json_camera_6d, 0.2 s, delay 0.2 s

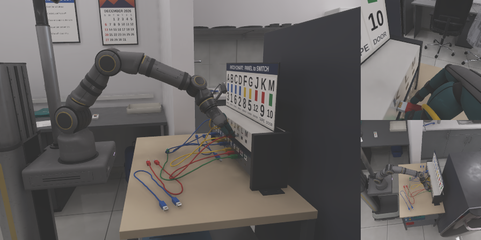R 179 51 826, 60 74 31, 0 39 -92, 9, tips 11 17 104, 15 39 104, 6 38 54. Base. Camera 394, -3 -97 -23
{"arm": {"position": [0.179, 0.051, 0.826], "rotation": [0.802, -0.549, -0.236, -0.003, 0.391, -0.921], "gripper": 0.009, "thumb": [0.011, 0.017, 0.104], "index": [0.015, 0.039, 0.104], "middle": [0.006, 0.038, 0.054]}, "base": [0.000, 0.000, 0.000]}

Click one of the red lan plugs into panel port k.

{"arm": {"position": [0.182, 0.051, 0.827], "rotation": [0.801, -0.546, -0.246, -0.012, 0.396, -0.918], "gripper": 0.000, "thumb": [0.013, 0.025, 0.103], "index": [0.016, 0.031, 0.101], "middle": [0.006, 0.038, 0.054]}, "base": [0.000, 0.000, 0.000]}
